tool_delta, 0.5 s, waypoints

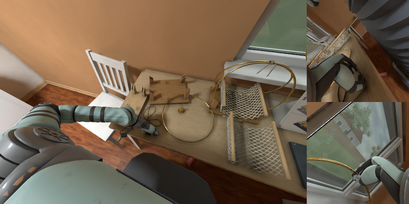R 551 -15 237, 46 78 42, 59 -62 51, 0, tips 12 38 103, 18 42 104, 4 39 104. L -40 591 187, 12 99 -3, -97 12 21, 7, tips 15 -26 90, 15 -53 92, 5 -37 60. Base. Head 24 49. Camera 1353, -4 82 56, 100 5 0

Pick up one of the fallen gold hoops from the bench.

R500500499t503512495i498492496m500497498 L500498487500500500503t500502501i500498500m500501502 B500500500
